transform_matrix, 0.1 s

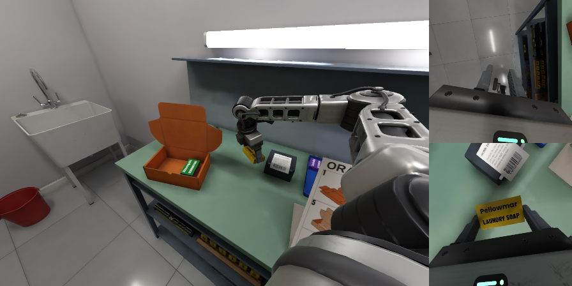R 394 -456 1007, -9 -30 -95, -95 30 0, 90. L 366 250 1125, 34 0 -94, 0 -100 0, 34. Base. Head -37 34. Camera 111 -53 1373, 66 -49 -56, -60 -80 0
right matrix: -0.290 -0.953 -0.093 0.394 -0.904 0.304 -0.300 -0.456 0.314 -0.003 -0.949 1.007; gripper: 0.090
left matrix: 0.941 -0.002 0.338 0.366 -0.003 -1.000 0.002 0.250 0.338 -0.003 -0.941 1.125; gripper: 0.034
base: 0.000 0.000 0.000
head: -0.638 0.599

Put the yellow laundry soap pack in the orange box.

right matrix: -0.060 -0.998 -0.025 0.416 -0.949 0.065 -0.310 -0.406 0.311 0.005 -0.950 1.007; gripper: 0.087
left matrix: 0.941 -0.002 0.339 0.366 -0.003 -1.000 0.002 0.250 0.339 -0.003 -0.941 1.125
